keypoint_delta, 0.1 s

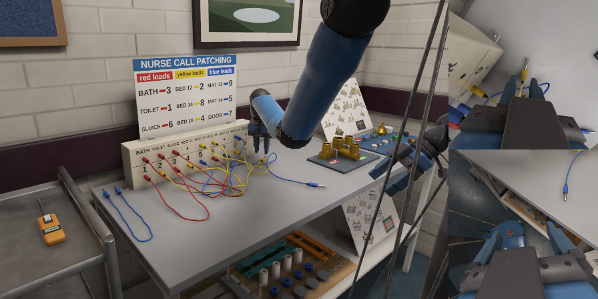R 444 387 789, -68 73 4, 5 0 100, 94. L 152 434 1179, 9 97 22, 92 0 -39, 30. Base. Camera 1269, 0 35 94, 100 0 0

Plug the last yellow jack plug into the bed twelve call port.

R500500500 L500502500500500500500500500 B500500500
